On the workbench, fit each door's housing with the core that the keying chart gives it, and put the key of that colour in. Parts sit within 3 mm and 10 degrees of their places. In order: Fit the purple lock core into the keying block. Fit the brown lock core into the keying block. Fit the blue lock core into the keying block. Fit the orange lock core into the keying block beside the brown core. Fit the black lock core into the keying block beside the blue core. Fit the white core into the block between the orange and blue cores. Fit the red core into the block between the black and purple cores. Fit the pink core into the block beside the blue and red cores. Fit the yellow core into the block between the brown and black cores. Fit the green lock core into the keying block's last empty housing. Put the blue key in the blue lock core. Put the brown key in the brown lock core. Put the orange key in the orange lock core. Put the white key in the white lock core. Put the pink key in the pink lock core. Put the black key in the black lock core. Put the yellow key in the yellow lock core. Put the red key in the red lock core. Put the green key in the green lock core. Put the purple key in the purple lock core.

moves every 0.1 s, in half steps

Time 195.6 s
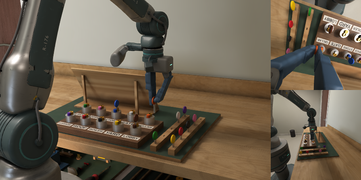C518 R508598520499600499413500550004e455486457

R473510562
R484512536504500501500
R494508513
R498502502
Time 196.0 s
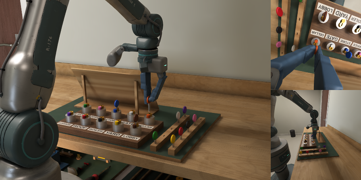C518 R505601528499600500413499550004e456488463

hold
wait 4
R501498496
hold
hold
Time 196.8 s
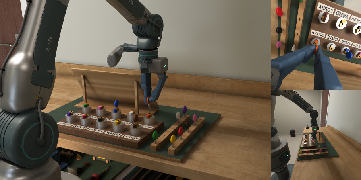C518 R505601527499600501413499550004e456488463

hold
R498502500
R500506500
R500508498
R500510498
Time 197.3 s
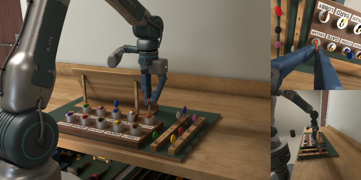C518 R505602528499600500413499550004e456488463

R498506498
hold
hold
R498510498
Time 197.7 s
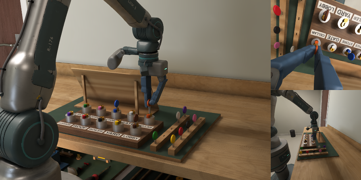C518 R505603528499600501413499550004e457488464

R498522498
R498530498
R498528498
hold
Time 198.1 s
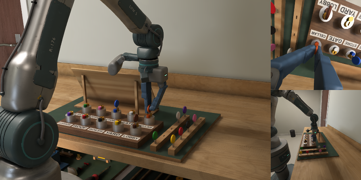C518 R505608528499600501413499550004e458490466

R498506498
hold
hold
R498506498500500500512
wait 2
R498504498
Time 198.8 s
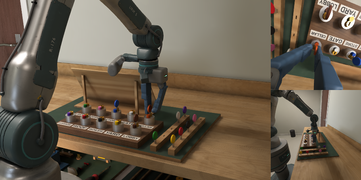C518 R505609527499600500413499550018e459490466

hold
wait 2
R496496499
R496486501
R496470499
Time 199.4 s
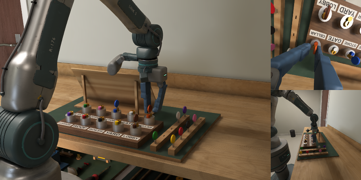C518 R505608528499600500413499550018e458490466

R500450498
R504436499502500498500
R514440500507500497500
R527462498511500494500
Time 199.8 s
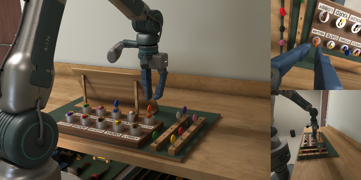C518 R507596528501600504413499550018e455487461

R545482499518500489500
R559492502525500484500
R567498501530500481500
R567502501532500481500
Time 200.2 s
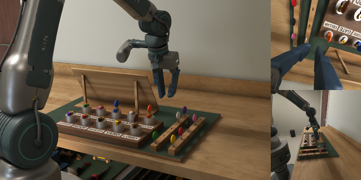C518 R519595529511597522413499549018e455485456

R562514502529500483500
R552528503523502484500
R536536500516502489500
R517534497
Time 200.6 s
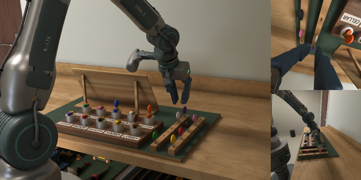C518 R529602529520591536413499550018e459486455

R505522497
R498510500500500498500
hold
hold
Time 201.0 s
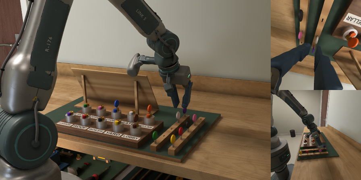C518 R529604529521591536413500550018e460487456

R498498498
R498504498
R498516498
R501528496
R501532496
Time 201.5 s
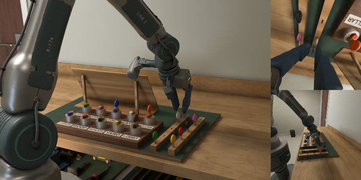C518 R530607529521591536413500550018e462488457

R501530496
R501526496
R500518498
hold
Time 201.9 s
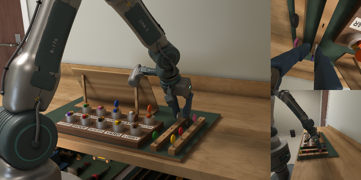C518 R530613529521591536413500550018e465490460

hold
hold
R498498498500500500482
hold
hold
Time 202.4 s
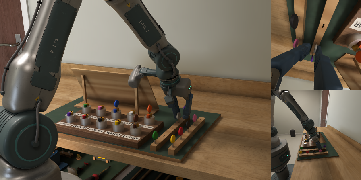C518 R530614529521591536413500550016e465490460

hold
hold
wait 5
R498496500
hold
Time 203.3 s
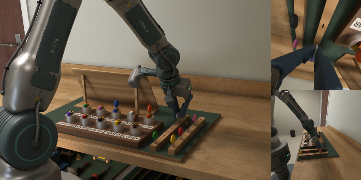C518 R530614529521591536413500550004e465490460

hold
R498498500
hold
R498494500
R498480500
R498460500
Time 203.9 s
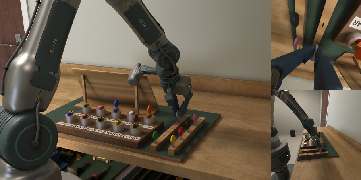C518 R530611529521591536413500550004e464489459

R492432501
R483412503
R460412507
R437424512
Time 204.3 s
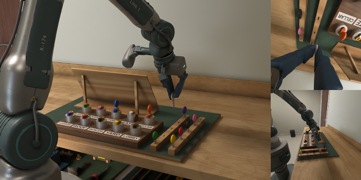C518 R524595530521591536413500550004e455485453

R416448518502498500500
R405472520502498502500
R399494521
R399506521
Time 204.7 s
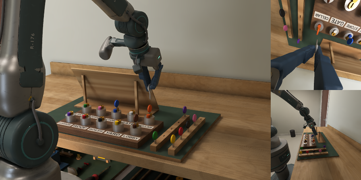C518 R505590534521591536413500550004e444481447

R412522519
R428534516502498502500
R456538509
R482532501
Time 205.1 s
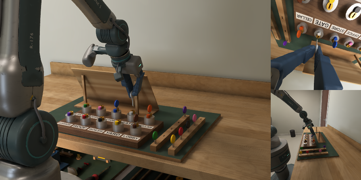C518 R492597537520591537413499549004e441481448

R496518497
R498504498
hold
hold
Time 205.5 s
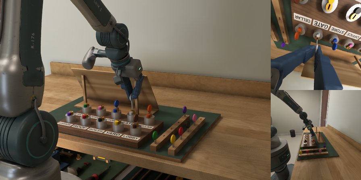C518 R492599537520591537413499549004e441481449

R500502498
R500506498
R498510498
R498510498
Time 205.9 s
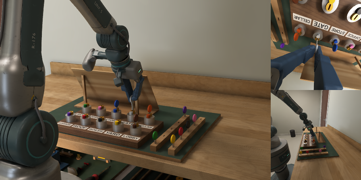C518 R492601537520591537413499549004e442482450

hold
hold
hold
R498510498
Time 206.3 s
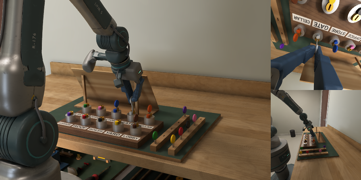C518 R492601537520591537413499549004e442482450

R498524498
R498530498
R498526498
R498516498
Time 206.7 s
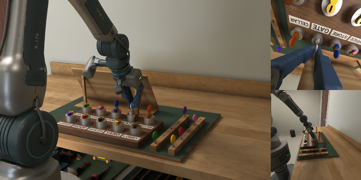C518 R492607537520591537413499549004e444483454

hold
hold
R498504498500500500512
hold
hold
